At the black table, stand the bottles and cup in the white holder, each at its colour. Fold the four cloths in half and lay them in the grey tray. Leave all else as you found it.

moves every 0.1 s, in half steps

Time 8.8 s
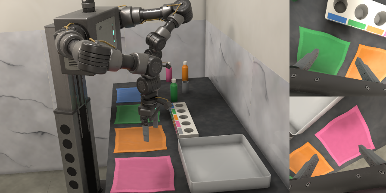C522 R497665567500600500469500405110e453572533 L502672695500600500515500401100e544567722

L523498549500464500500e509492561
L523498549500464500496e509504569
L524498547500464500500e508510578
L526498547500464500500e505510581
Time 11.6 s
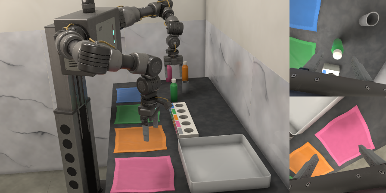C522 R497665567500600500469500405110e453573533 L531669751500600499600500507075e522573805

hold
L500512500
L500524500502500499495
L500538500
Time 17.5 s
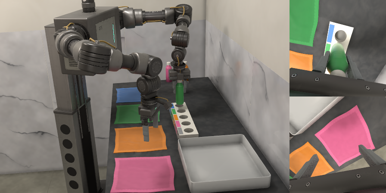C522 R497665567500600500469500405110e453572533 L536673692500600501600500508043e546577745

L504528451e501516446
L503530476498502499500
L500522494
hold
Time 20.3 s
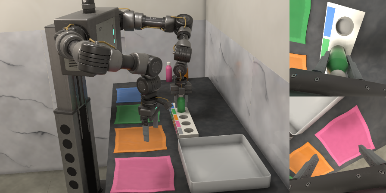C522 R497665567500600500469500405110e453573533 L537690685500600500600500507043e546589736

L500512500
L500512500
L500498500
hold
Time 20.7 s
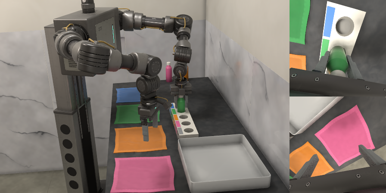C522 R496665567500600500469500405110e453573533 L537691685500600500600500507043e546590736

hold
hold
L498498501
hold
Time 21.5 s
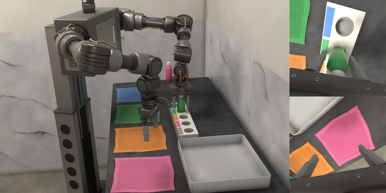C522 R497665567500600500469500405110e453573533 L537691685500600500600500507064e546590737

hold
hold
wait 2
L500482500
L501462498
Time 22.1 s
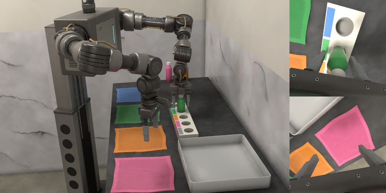C522 R497665567500600500469500405110e453573533 L537688685500600500600500507064e546589737

L501438498
L500422500
L502408507
L503406518
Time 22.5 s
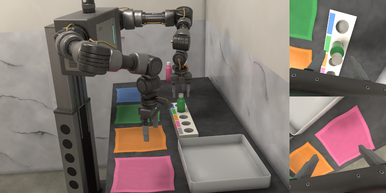C522 R497665567500600500469500405110e453573533 L537673686500600500600500507064e546579739

L508434550500498500500
L513468583
L515496605501496502500e489492599
L517506611e485494608
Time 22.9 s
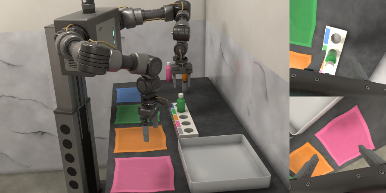C522 R497665567500600500469500405110e453573533 L540666702500600500600500509064e545572754

L515508611e478498608
L514506608500498500500e471500604
L514508608
L516512607500498500500
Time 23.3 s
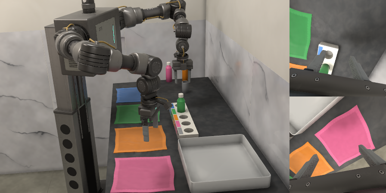C522 R497665567500600500469500405110e453573533 L543668724500600500600500510064e540572775

L516516609500498500500
L514520606500496500500
L516524607
L515526603502496501500
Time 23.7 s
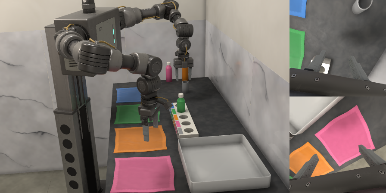C522 R497665567500600500469500405110e453573533 L546672745499600499599501512064e530575794

L515530603e451512565
L515532603501496498503e452508557
L515534603e451512559
L516532601501496498500
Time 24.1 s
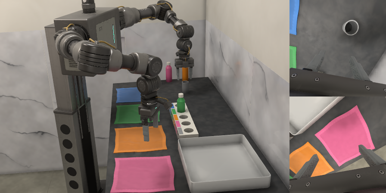C522 R497665567500600500469500405110e453573533 L549679765500600500599500514067e520577807

L511530595
L512526585500498500500
L510520565500498500500
L507516548
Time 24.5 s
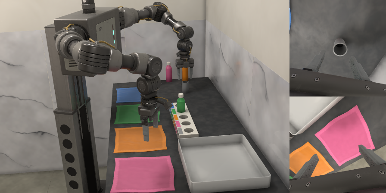C522 R497665567500600500469500405110e453573533 L551683780500600500599500516067e513580814

L503508524
L502502509
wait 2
L500500500
L500502500500500500497
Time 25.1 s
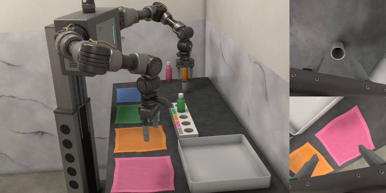C522 R497665567500600500469500405110e453573533 L552684783500600500599500516067e512581814

L500508500
L500516500
L500526500
L500534500500500500497
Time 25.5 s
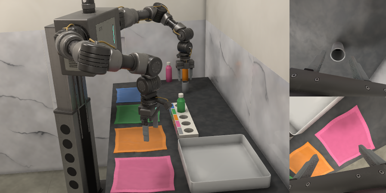C522 R497665567500600500469500405110e453573533 L552687783500600500599500516064e513582814

L500540500
L500540500500500500497
L500532500
L500522500
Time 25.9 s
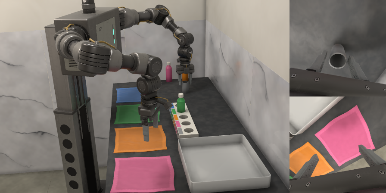C522 R497665567500600500469500405110e453573533 L552695783499600500599501516058e515585811

L500512500
hold
hold
hold
L500500500500500500497
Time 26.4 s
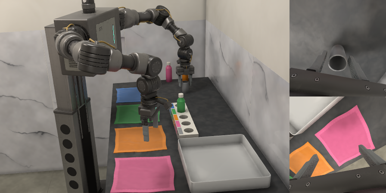C522 R497665567500600500469500405110e453573533 L552697783500600500599500516058e516586811

hold
hold
L500498500500500500497
hold
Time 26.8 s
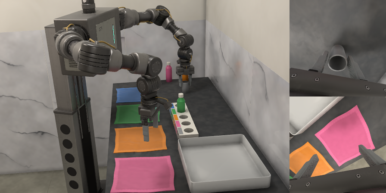C522 R497665567500600500469500405110e453573533 L552697783500600500599500516052e516586811

L500500500500500500497
hold
L500500500500500500497
hold
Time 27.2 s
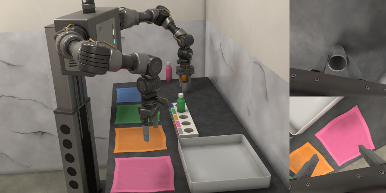C522 R497665567500600500469500405110e453573533 L552697783500600500599500516046e516586811

L500500500500500500497
hold
L498500499500500500497
hold
hold
L500500500
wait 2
L500482500
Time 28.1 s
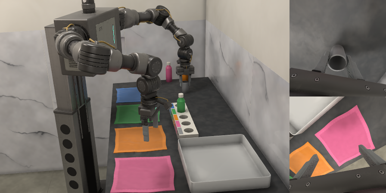C522 R497665567500600500469500405110e453573533 L552696783500600500599500516043e516586811

L500464500
L501440496
L501424490
L505422464
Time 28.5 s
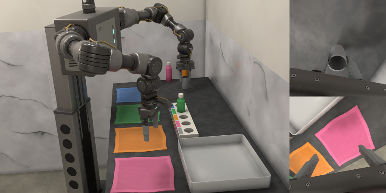C522 R497665567500600500469500405110e453573533 L552686782500600500599500516043e513582814

L506434437
L510458409
L512480397502502501500e558488444
L512494391e567492430
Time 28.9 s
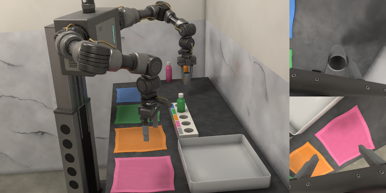C522 R497665567500600500469500405110e453573533 L554677767500600500599500516043e520578807

L513496393500502500500e561496428
L511498393e558500425
L510498395e554502422
L511498393500502500500e552502415
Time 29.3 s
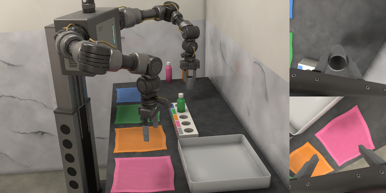C522 R497665567500600500469500405110e453573533 L556676748500600501599500515043e532578792

L514496391e550500410
L512498391498502499500e543498411
L511496393498502499500e539502411
L511498393e534504406
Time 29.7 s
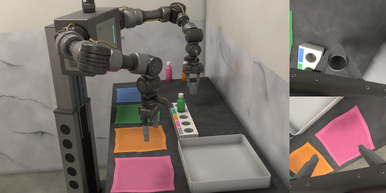C522 R497665567500600500469500405110e453573533 L558676724500600500599500513043e541578774

L510498395500502500500
L511496393
L509496392500502500500
L507498392
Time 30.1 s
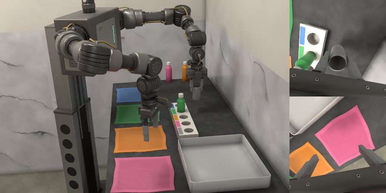C522 R497665567500600500469500405110e453573533 L561675702500600500599500512043e545579754

L503498392
L497500393501502498500
L490500393
L484502393498502499500
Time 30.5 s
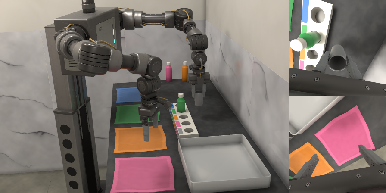C522 R497665567500600500469500405110e453573533 L560675681500600501599500511043e546581733

L479500394498502499500
L474502396
L468502397500502500500
L463504401500502500500
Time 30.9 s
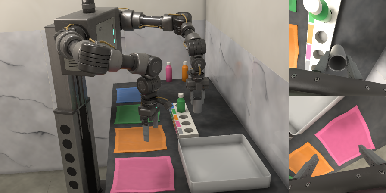C522 R497665567500600500469500405110e453573533 L555676660500600500599500510043e542583714

L459504400
L454506401500502500500
L456506403500504500500
L458510410
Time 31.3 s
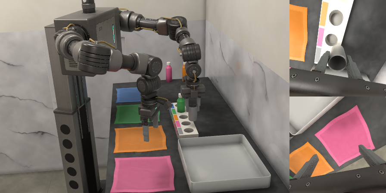C522 R497665567500600500469500405110e453573533 L547677640500600501600500508043e534585694

L464514425
L477524449
L489530474
L498524493
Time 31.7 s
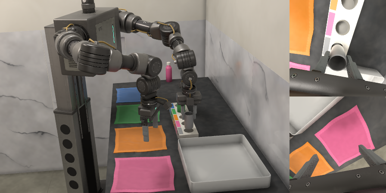C522 R497665566500600500469500405110e453573533 L541681629500600501600500508043e525589682

hold
hold
hold
hold
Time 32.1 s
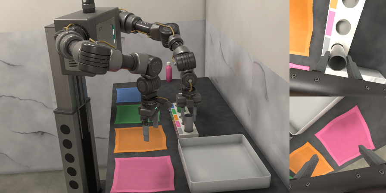C522 R497665567500600500469500405110e453573533 L541683629500600501600500508043e524590682

L500502500498500499500
L500506500498502499500
L498510499
L498512499
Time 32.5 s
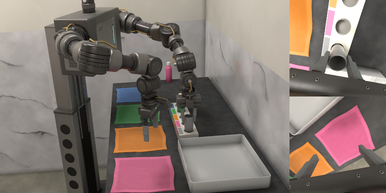C522 R497665567500600500469500405110e453573533 L541684628500600500600500507043e525590682

L498512499
L500512500
L500512500
L500512500
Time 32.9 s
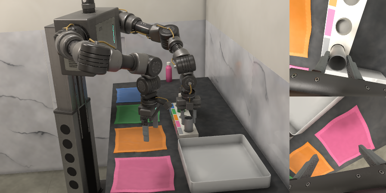C522 R497665567500600500469500405110e453573533 L541686628500600500600500507043e524592682

L500512500
L500512500
L500512500
L500512500
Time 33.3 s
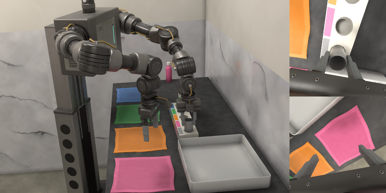C522 R497665567500600500469500405110e453573533 L541689628500600500600500507043e523594681

L500512500
L499512502
L498512499
L500512500
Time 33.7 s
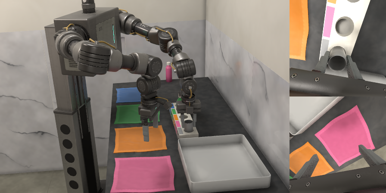C522 R497665567500600500469500405110e453573533 L541691628500600500600500507043e522596680

L500512500
L500512500
L500512500
L500512500
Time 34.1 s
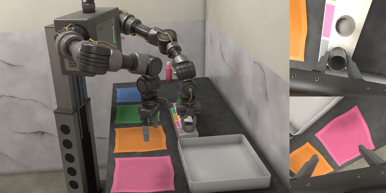C522 R497665567500600500469500405110e453573533 L541693628500600500600500507043e521598680

L501512502
L499510502
L500500500
hold
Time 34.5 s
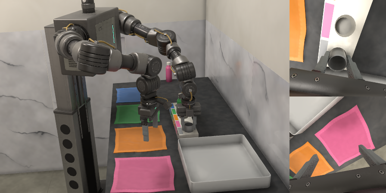C522 R496665567500600500469500405110e453573533 L541695628500600500600500507044e520598679

L500500500
hold
hold
hold
L499500502500500500519
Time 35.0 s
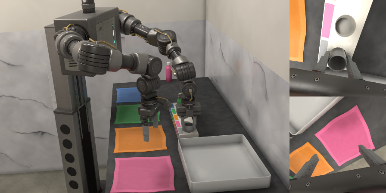C522 R497665567500600500469500405110e453573533 L541695628500600500600500507043e520598679

hold
hold
hold
hold
hold
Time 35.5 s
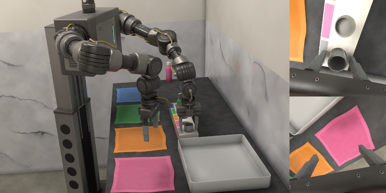C522 R497665567500600500469500405110e453573533 L541695628500600500600500507062e521598680

L500482500
L500460500
L502434501
L499418502
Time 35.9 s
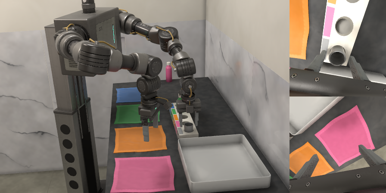C522 R497665567500600500469500405110e453573533 L541688628500600500600500507062e523593681

L498402512
L498398529e542418542
L497416560500498500500e550412569
L495442588500496500500e556426592
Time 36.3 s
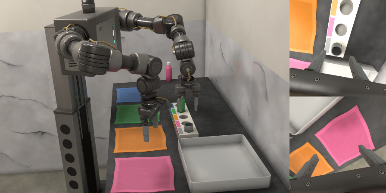C522 R497665566500600500469500405110e453573533 L541671631501600499600499507062e531578690

L492472610e556458606
L490492616501496502500e548482606
L492500619501494502500
L492502617
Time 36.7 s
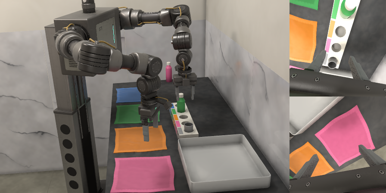C522 R497665567500600500469500405110e453573533 L539666656501600500599499510062e541572711

L491500614501496502500
L490502618502496501500
L492502617500494500500
L492502617500492500500
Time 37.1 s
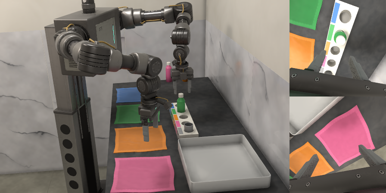C522 R497665567500600500469500405110e453573533 L538666678501600500599499513062e546571733

L492504617501492502500
L490504616501492502500
L491504614502492501500e490494612
L490502616500490500500
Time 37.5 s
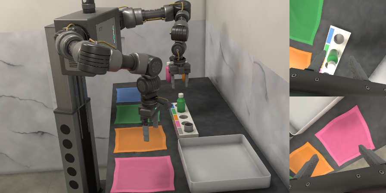C522 R497665567500600500469500405110e453573533 L536666701500600500598500519062e545572756

L492502617500490500500
L492502617500492500500
L493502615502492501500
L491502614502490501503
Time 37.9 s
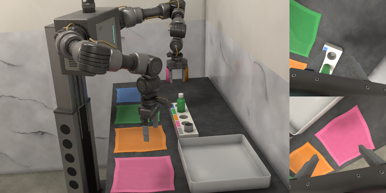C522 R497665567500600500469500405110e453573533 L535667724500600500597500525062e538572779

L490504616502490501500
L492504617500492500500e429500612
L491502614500492500500e420504608
L492502617500490500500e411508603
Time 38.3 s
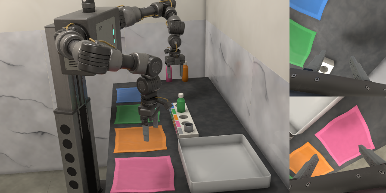C522 R497665567500600500469500405110e453573533 L533667748500600500595500531065e524573802

L491504614502490501500e409514596
L493500615502492501500
L491504614502492501500
L490504616500490500500
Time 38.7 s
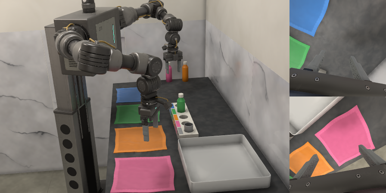C522 R497665567500600500469500405110e453573533 L532668771500600500593500537065e505576820

L493502615500490500500
L492502617501490498500
L493504615502492499500
L493504615502492501500
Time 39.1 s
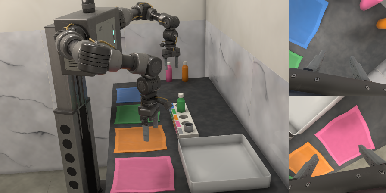C522 R497665567500600500469500405110e453573533 L530668794501600500590500543065e486580830

L492502612500492500500
L491502614500490500500
L490502616502490501500e454494514
L493502615502492501503e470484510
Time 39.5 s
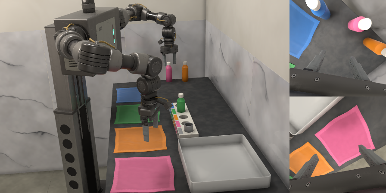C522 R497665567500600500469500405110e453573533 L528669817500600499588501548065e474582834

L494502605502492499500e479480508
L495502593502492499500e486486504
L497500574
L499502554500496500500
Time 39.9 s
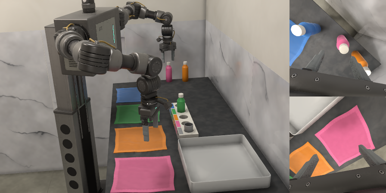C522 R497665567500600500469500405110e453573533 L527669836500600500585500552068e471579834

L500502529
hold
hold
hold
